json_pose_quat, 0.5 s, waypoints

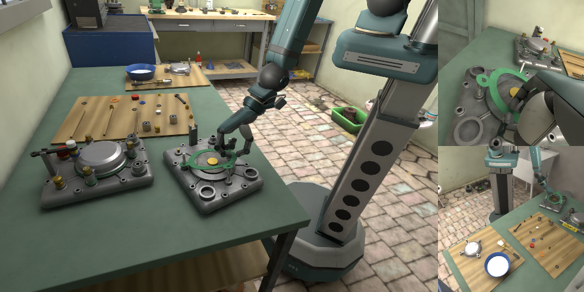R 274 540 855, -29 30 -91, 82 56 -7, 2, tips 18 33 106, 18 58 108, 7 44 71. Base. Camera 77 991 1251, 38 -71 -59, -86 -51 6
{"arm": {"position": [0.274, 0.540, 0.855], "rotation": [0.202, -0.464, -0.860, -0.066], "gripper": 0.002, "thumb": [0.018, 0.033, 0.106], "index": [0.018, 0.058, 0.108], "middle": [0.007, 0.044, 0.071]}, "base": [0.000, 0.000, 0.000]}

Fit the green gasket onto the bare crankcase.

{"arm": {"position": [0.273, 0.540, 0.863], "rotation": [0.201, -0.465, -0.860, -0.066], "gripper": 0.000, "thumb": [0.018, 0.037, 0.104], "index": [0.019, 0.052, 0.105], "middle": [0.007, 0.044, 0.066]}}
